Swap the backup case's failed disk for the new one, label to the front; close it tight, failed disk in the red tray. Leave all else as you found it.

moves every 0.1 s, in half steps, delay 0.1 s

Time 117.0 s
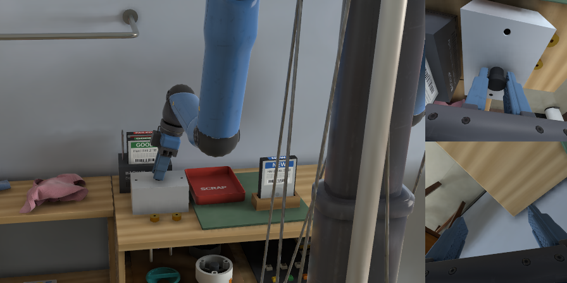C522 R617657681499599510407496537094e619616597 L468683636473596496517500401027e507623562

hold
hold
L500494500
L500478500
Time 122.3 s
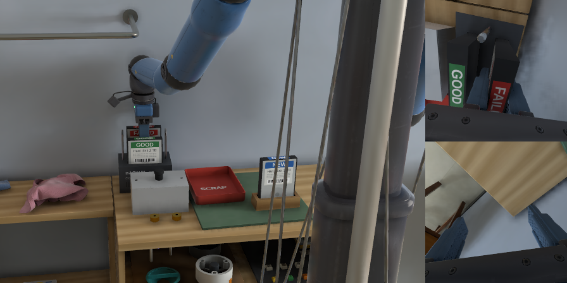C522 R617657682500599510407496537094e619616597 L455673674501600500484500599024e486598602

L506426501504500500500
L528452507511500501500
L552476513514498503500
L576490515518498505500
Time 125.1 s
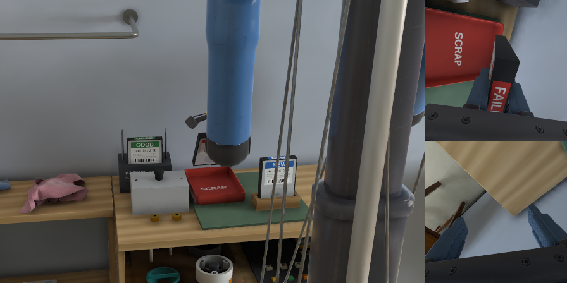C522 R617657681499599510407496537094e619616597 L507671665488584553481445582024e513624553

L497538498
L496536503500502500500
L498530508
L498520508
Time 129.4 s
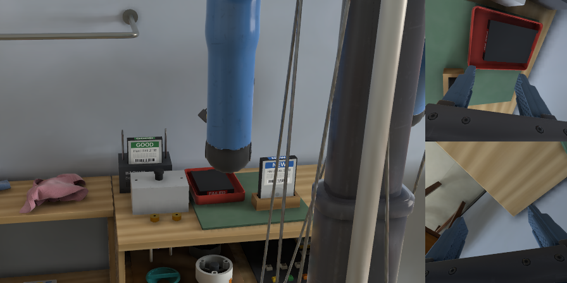C522 R617657681500599510407496537094e619616597 L519664643493595530477470592062e513625548

L600492478473498494500
L599498480473498494500
L593498481476500494500
L571498485482500495500
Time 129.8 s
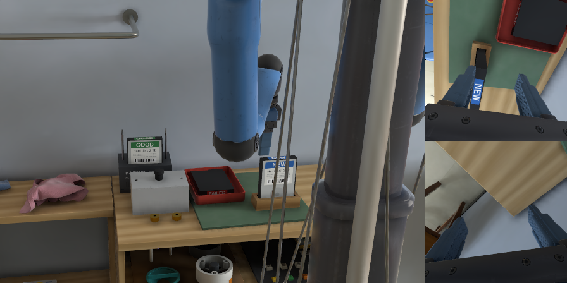C522 R617657681500599510407496537094e619616597 L541661638497599510475490596062e518623559

L545500489488498498500
L524500495
hold
hold
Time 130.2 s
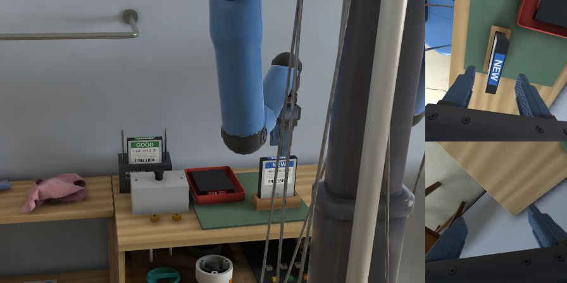C522 R617657681499599510407496537094e619616597 L552661636499600500474500597062e522622564

hold
hold
hold
L499502502
hold
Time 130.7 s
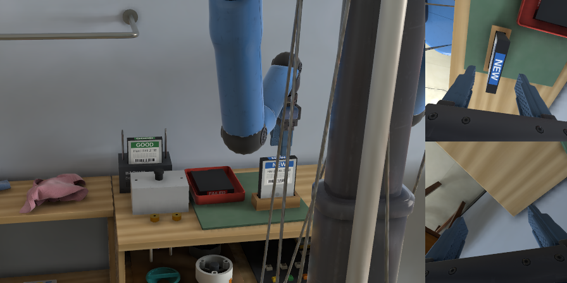C522 R617657681499599510407496537094e619616597 L552661636499600500474500597062e522622565

hold
hold
L498512499500504500474
L497526496500506500500
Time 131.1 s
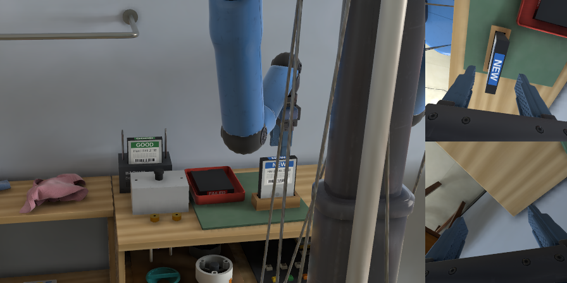C522 R617657681499599510407496537094e619616597 L552662636499600500474500597062e522622565

L497534496500506500500
L498538499
L500540500501502498500
L500540500
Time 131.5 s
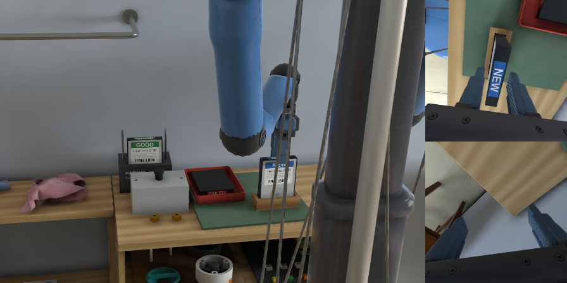C522 R617657681499599510407496537094e619616597 L551670636500600500478500598036e521622563

L500538500
L500538500
L500532500
L498526499
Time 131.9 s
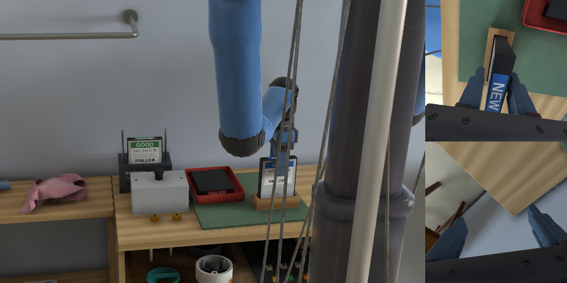C522 R617657681499599510407496537094e619616597 L551678636500600500478500598036e521622562

L499514497
hold
hold
hold
L500500500500500500471
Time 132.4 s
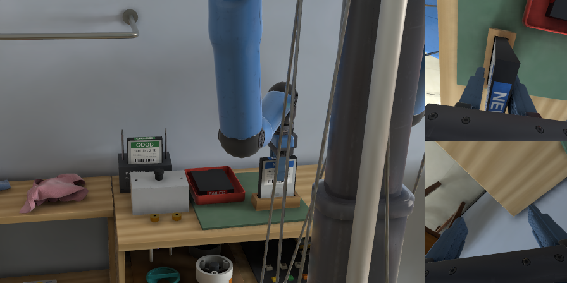C522 R617657681499599510407496537094e619616597 L551681636500600500478500598036e521623562

hold
hold
hold
hold
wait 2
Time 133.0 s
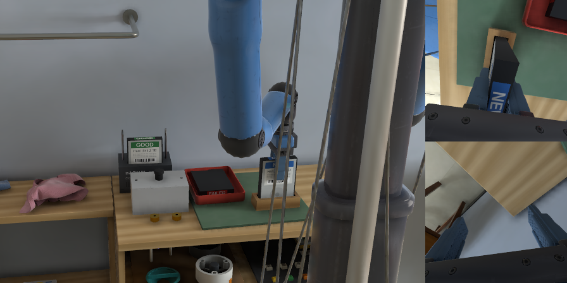C522 R617657681499599510407496537094e619616597 L551681636500600500478500598024e521622562

hold
L500490500
L500474500
L502452501
L502430501
L491424509
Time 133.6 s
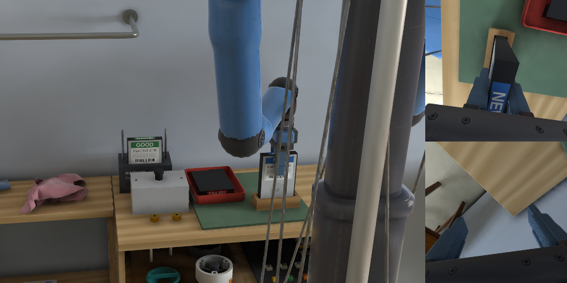C522 R617657682499599510407496537094e619616597 L551676636500600500478500598024e521622562

L475432525
L455450544500502500500
L436472561
L425486568500502500500
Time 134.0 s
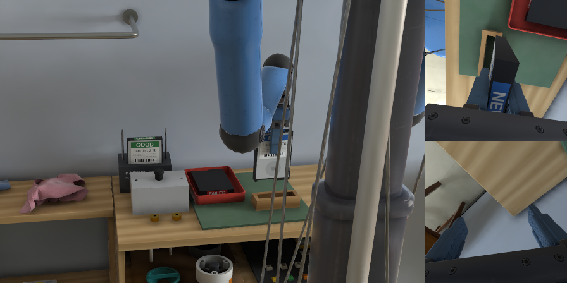C522 R617657681499599510407496537094e619616597 L546662641500600500479500598024e521621567

L423490572
L423490572502502501500
L424490570502504501500
L424490570
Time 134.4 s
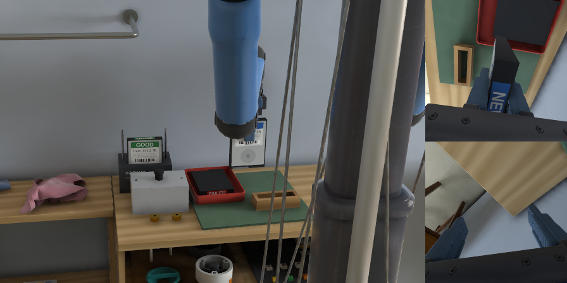C522 R617657682499599510407496537094e619616597 L528660657500600500480500598024e518617579

L424490570500502500500
L422490569
L420488565502502501500
L419490551
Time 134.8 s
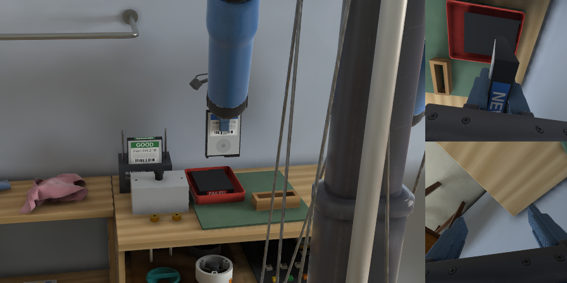C522 R617657681499599510407496537094e619616597 L511659672501600499482501598024e512610593

L415492533502502501500
L414492514
L416492499
L416494490
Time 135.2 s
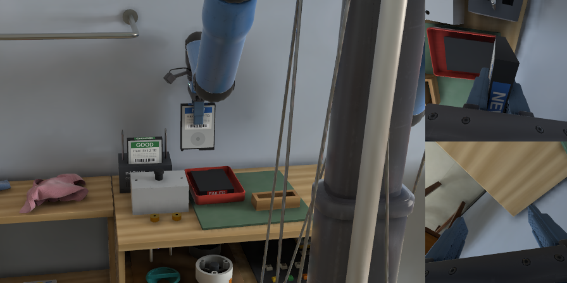C522 R617657682499599510407496537094e619616597 L492658680500600500484500599024e504603601

L417496488
L420496487
L426496488
L432496487
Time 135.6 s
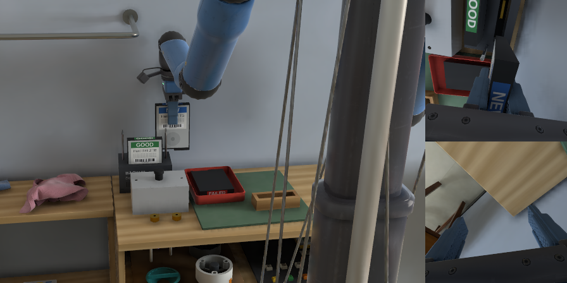C522 R617657681499599510407496537094e619616597 L473658678500600500484500599024e496602601

L436496487
L442496488
L453494490
L472494493
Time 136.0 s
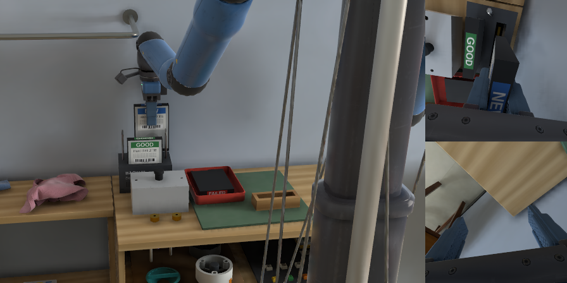C522 R617657681499599510407496537094e619616597 L459658675500600500484500599024e489600601

L490496497
hold
L501496498
hold
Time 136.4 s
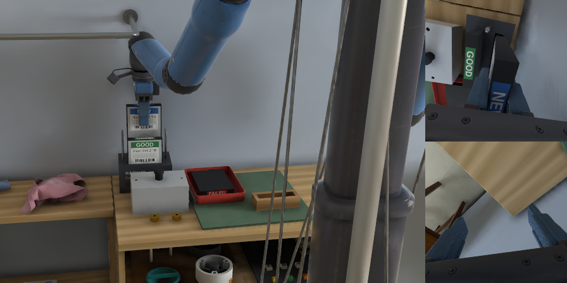C522 R617657681500599510407496537094e619616597 L455658674500600500484500599024e487599601

hold
hold
L501494498
hold
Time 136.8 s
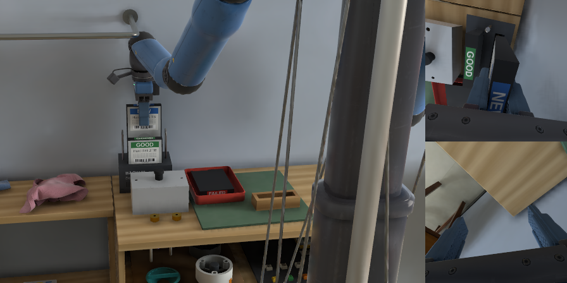C522 R617657681500599510407496537094e619616597 L455658674500600500484500599024e487599601

hold
hold
L499508497
L497518496500502500500
L497524496
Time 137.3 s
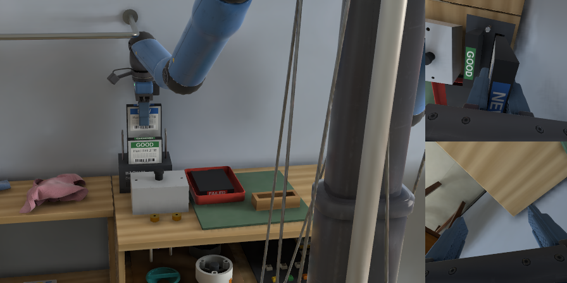C522 R617657681500599510407496537094e619616597 L455659674500600500484500599024e487599600

L500526500
L500540500
L501554498
L501558498
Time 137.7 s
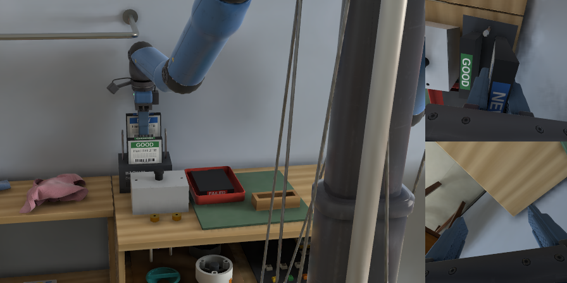C522 R617657681500599510407496537094e619616597 L455667674500600500485500599024e487599601

L500552500
L500538500
L500522500
L500508500
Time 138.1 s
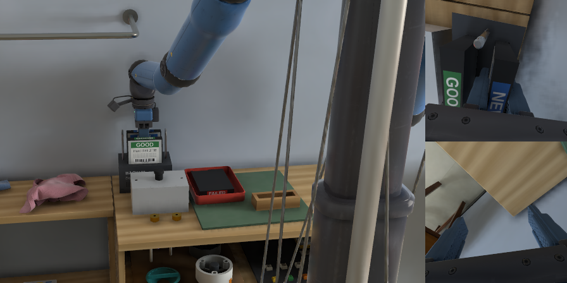C522 R617657682500599510407496537094e619616597 L455679674500600500485500599024e486595604

L501502498
hold
hold
L501506498498500499510
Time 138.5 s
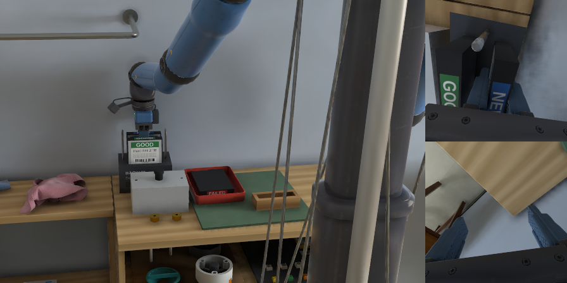C522 R617657681499599510407496536094e619616597 L455680674500600501484499599024e485595605

L501506498500500500508
L501506498500500500500
hold
hold
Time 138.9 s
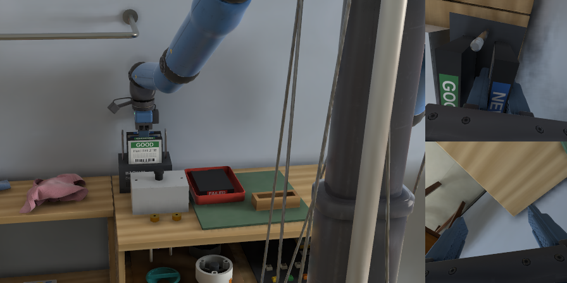C522 R617657681499599511407496536094e619616597 L454680674500600500485500599024e485594605

hold
L501494498
L501480498
L501464498
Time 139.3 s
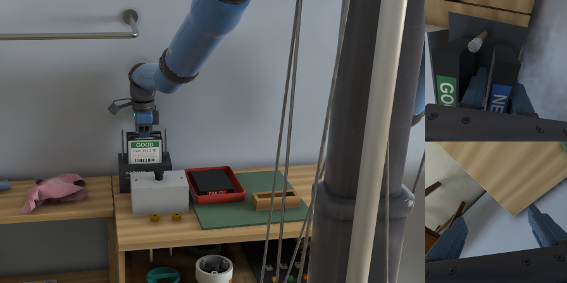C522 R617657682500599510407496537094e619616597 L455680674500600500484500599032e485594605

L500444500
L501428498500498500500
L500420496500492500500
L502426492499482502500
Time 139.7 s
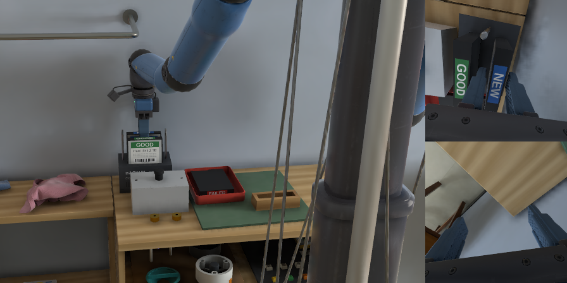C522 R617657681499599510407496537094e619616597 L455668674500600500484500599032e487599601

L506454481498456503500
L510484469499430506500
L513506461502412508500
L515514460504404509500
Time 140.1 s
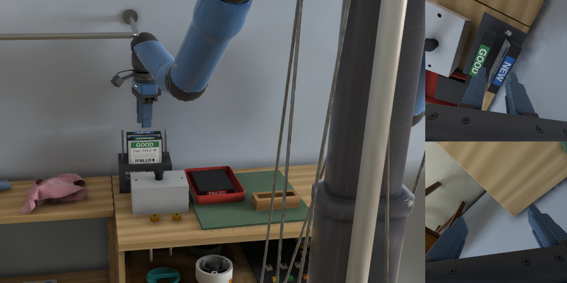C522 R617657681499599510407496537094e619616597 L456658670497600500453499588032e489603597

L515518458504400509500
L515518458506398510500
L515518458509398509500
L515518458510400510500
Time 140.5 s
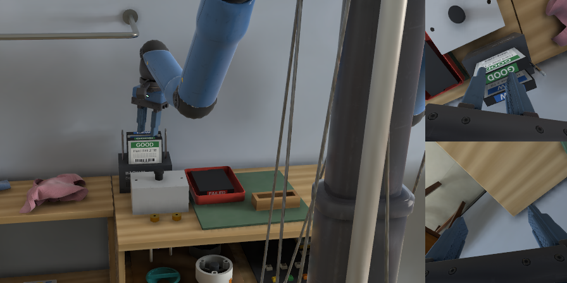C522 R617657681499599510407496537094e619616597 L459661661490599499406491532032e495611587

L515518458512400511500
L515518458515400511500
L515518458515400511500
L515516458516400512500
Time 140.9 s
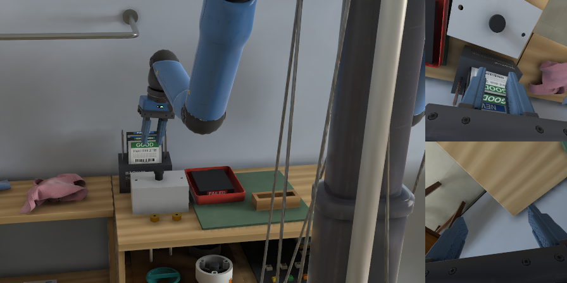C522 R617657681499599510407496537094e619616597 L463665651483599498412484456032e500617578

L515516458519402511500
L515518458521402512500
L514516459521406512500
L512514463519416511500
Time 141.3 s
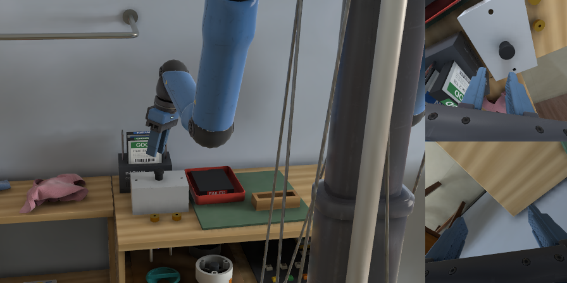C522 R617657681499599510407496537094e619616597 L466669642477597497468489406032e504621568

L509516475514440508500
L505516487509466505500
L503510495504486500500
L501504498
